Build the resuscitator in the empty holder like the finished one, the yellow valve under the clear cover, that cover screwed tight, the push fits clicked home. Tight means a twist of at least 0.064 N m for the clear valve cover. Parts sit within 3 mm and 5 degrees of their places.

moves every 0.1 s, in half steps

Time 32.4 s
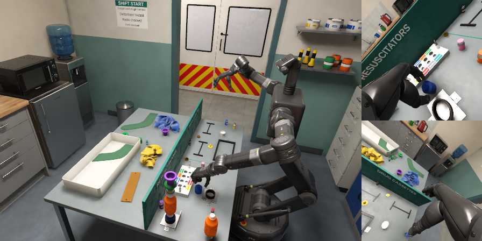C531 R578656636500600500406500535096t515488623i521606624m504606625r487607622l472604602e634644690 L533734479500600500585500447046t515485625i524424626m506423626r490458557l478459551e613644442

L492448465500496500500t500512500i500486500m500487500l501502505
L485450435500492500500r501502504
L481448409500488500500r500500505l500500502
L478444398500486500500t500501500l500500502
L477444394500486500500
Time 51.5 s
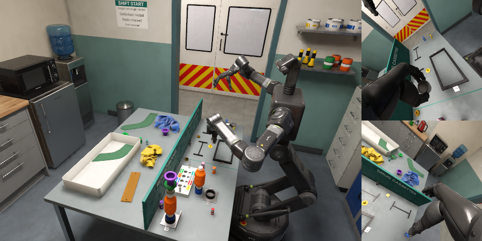C531 R578656636500600500406500535096t515488623i521606624m504606625r487607622l472604602e634643690 L556707544500600500485500401033t515478624i524430625m506429625r490457556l478458551e589672456

L458466386498494500500
L458466386500494500500
L456464386500494500500
L459466388498494500500
L459466388498494500500
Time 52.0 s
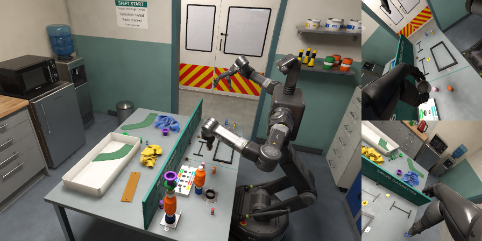C531 R578656636500600500406500535096t515488623i521606624m504606625r487607622l472604602e634643690 L545699516500600500490500401033t515478624i524430625m506429625r490457556l478458551e600662447

L457466388498494500500
L457468388498494500500
L456472386498494500500
L461480393500494500500
L465492407
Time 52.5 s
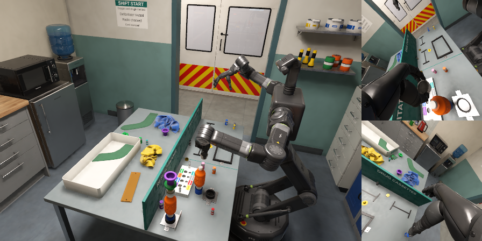C531 R578656636500600500406500535096t515488623i521606624m504606625r487607622l472604602e634643690 L534692487500600501495501400033t515478624i524430625m506429625r490457556l478458551e602659446

L476506438498498500500
L487522469
L497526492
hold
hold
